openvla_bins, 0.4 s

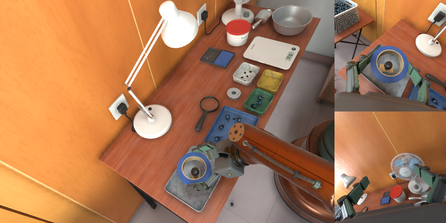R 555 -632 930, -92 -15 37, 38 -58 72, 138. L 90 188 769, -57 37 73, 17 -82 54, 111. Camera 837, -16 -57 -81

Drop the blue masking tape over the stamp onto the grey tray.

128 128 128 128 128 128 255 133 149 157 128 128 128 187
